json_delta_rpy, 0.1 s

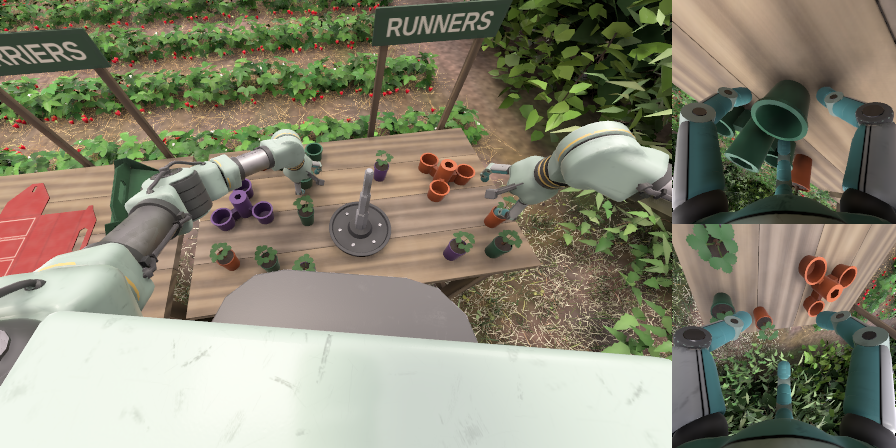R 483 -368 237, 43 -7 -90, 89 -13 44, 81, tips 0 -49 146, 42 24 146, -42 24 146. L 657 158 38, 39 -2 -92, -92 5 -39, 82, tips 0 49 147, 42 -25 147, -42 -24 146. Base. Camera 93 3 714, 49 4 -87, 7 -100 0

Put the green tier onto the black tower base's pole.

{}
